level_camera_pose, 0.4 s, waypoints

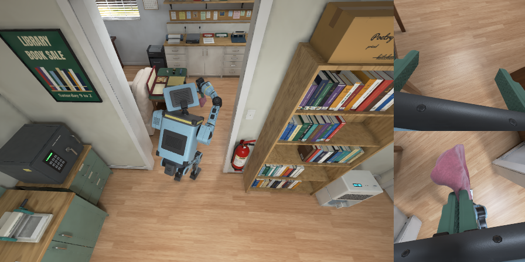R 37 1197 1515, 13 99 3, 91 -11 -40, 3. L -124 1239 1690, 40 64 66, 85 1 -52, 108. Base. Camera 1430, -2 77 64, 100 2 0
R509799629513599503591489460003 L469810672540564566585501448108 B500500500

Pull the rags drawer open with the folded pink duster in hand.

R510800630513599502591489460000 L469810673540564565585500448108 B596509455
